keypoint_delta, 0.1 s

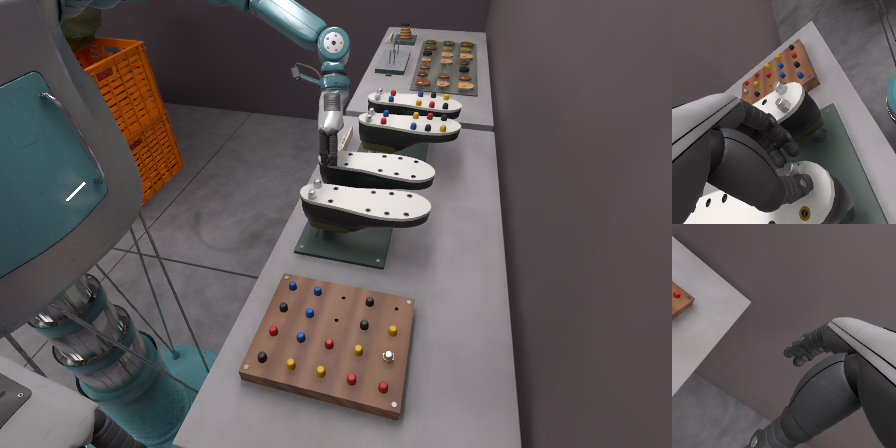R -200 346 96, 0 100 0, 94 0 -34, 96, tips 15 -12 123, 21 106 124, 4 106 125. L -22 466 725, 0 100 0, -2 0 100, 22, tips 21 -29 124, 24 -66 125, 6 -65 124. Base. Camera 586, -1 68 73, 100 1 0

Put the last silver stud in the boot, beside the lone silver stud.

R500500500 L500500500500500505500500496t495502501i499499500m500497501 B500500500
